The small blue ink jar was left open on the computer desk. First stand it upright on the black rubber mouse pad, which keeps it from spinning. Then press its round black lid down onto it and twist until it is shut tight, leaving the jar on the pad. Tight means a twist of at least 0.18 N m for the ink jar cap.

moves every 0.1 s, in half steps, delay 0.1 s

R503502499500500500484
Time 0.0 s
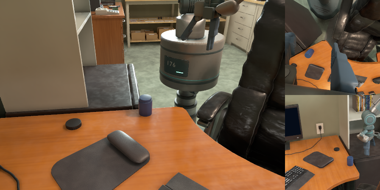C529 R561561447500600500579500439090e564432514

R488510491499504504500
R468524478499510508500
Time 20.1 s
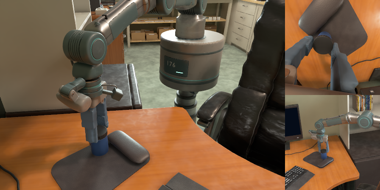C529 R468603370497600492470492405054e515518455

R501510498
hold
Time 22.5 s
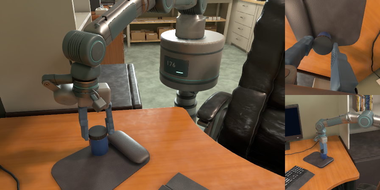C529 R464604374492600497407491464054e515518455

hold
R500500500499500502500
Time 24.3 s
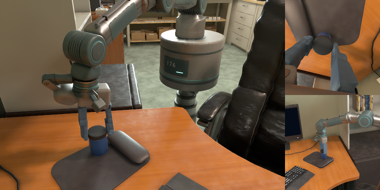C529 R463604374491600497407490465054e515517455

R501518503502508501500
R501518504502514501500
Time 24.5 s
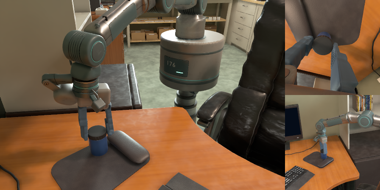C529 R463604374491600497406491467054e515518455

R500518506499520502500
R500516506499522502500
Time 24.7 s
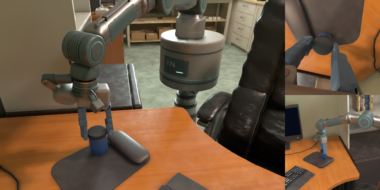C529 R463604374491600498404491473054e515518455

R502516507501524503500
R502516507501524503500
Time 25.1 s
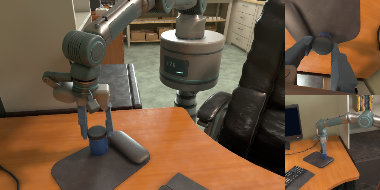C529 R463604376491600499401491488054e515518455

R502516507501524503500
R502516507501524503500
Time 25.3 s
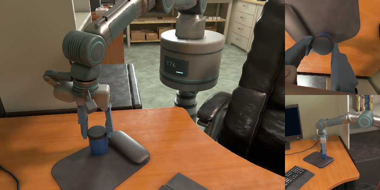C529 R463604376491600500401491493054e515518455

R501516509501524503500
R502516507501518503500
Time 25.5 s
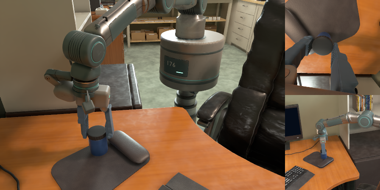C529 R463604376491600501400490503054e515518455

R502514507502512501500
R502514505501510503500
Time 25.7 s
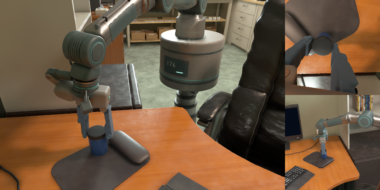C529 R463604377491600501401491507054e515518455

R502514505501510503500
R502514505501508503500
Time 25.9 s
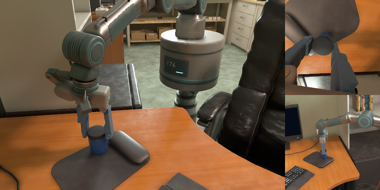C529 R463604377491600501401491511053e515517455

R503514503501506503500
R503514503501506503500
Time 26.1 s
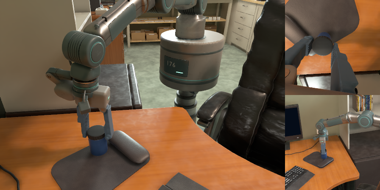C529 R463604377491600502401491512053e515517455

hold
hold
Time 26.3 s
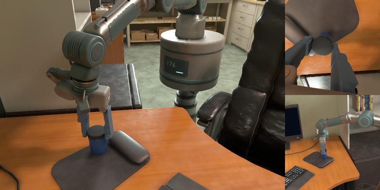C529 R463604378491600502401491513053e515517455

R502506501
R503502499500500500500
hold
R503500499
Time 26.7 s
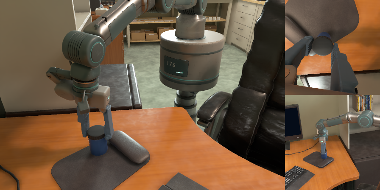C529 R463604378491600502401491513053e515517455

hold
hold
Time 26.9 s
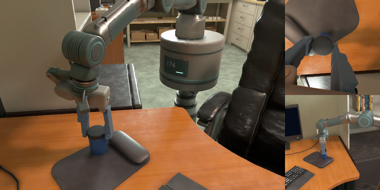C529 R463604378491600502401491513053e515517455

R503500499500500500520
hold
hold
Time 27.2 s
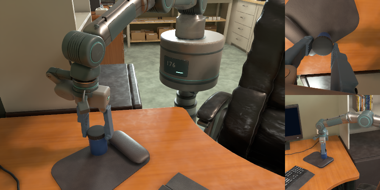C529 R463604377491600502401491513054e515518455

hold
hold
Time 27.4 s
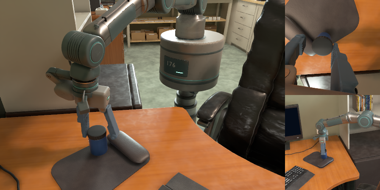C529 R463604377491600502401491513074e515518455

hold
R502494501
R499480502
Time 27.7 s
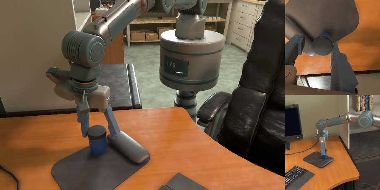C529 R463604377491600502401491513074e515517455

R497456503
R499426504
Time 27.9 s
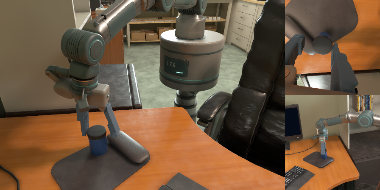C529 R462600377491600502401491513074e515515456

R507410511
R518404521
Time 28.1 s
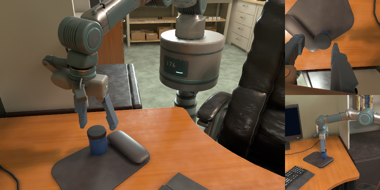C529 R462591378491600502401491513074e515508457

R526418529
R528432527
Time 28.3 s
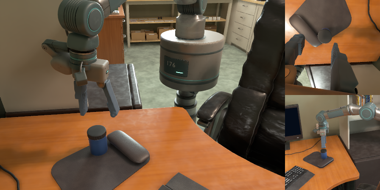C529 R464582381491600501401491513074e517497459

R522458521
R511480510
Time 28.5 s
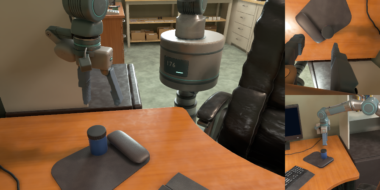C529 R467577383491600501401491513074e519490461

hold
hold
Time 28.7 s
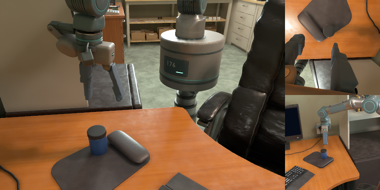C529 R467577384491600502401491513074e519490462

hold
hold
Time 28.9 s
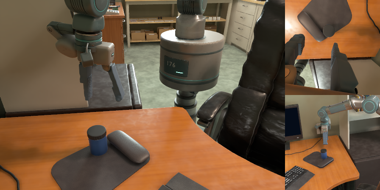C529 R467577384491600502401491513074e519490462

hold
hold
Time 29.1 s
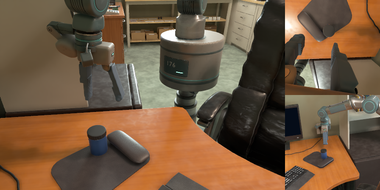C529 R467577384491600502401491513074e519490462

hold
hold
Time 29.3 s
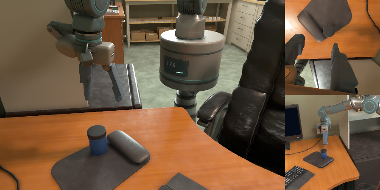C529 R467577384491600502401491513074e519490462

hold
hold
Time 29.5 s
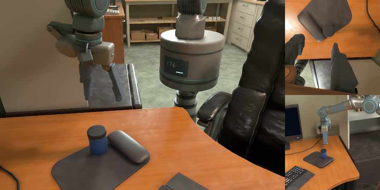C529 R467577384491600502401491513074e519490462

done
